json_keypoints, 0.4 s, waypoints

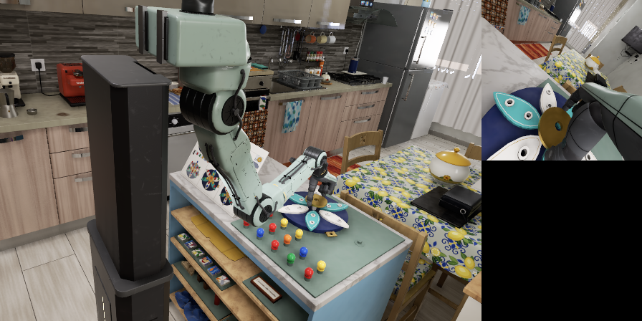R 724 169 85, 1 0 -100, 98 17 1, 59, tips 19 2 149, 19 109 150, 8 53 79, -13 51 70. Base. Camera -307 -632 812, 55 72 -43, 82 -56 11
{"arm": {"points": [722.1, 168.8, 204.7, 684.6, 162.0, 84.1, 762.8, 175.8, 85.2], "thumb": [18.5, 2.4, 148.6], "index": [19.1, 108.8, 150.2], "middle": [8.2, 53.1, 79.3], "ring": [-13.3, 50.8, 69.9]}, "base": [0.0, 0.0, 0.000]}

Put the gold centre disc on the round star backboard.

{"arm": {"points": [722.0, 168.9, 196.8, 691.8, 163.7, 76.4, 754.9, 175.0, 77.1], "thumb": [18.5, 8.3, 148.9], "index": [19.4, 102.7, 150.8], "ring": [-13.3, 50.8, 69.8]}}
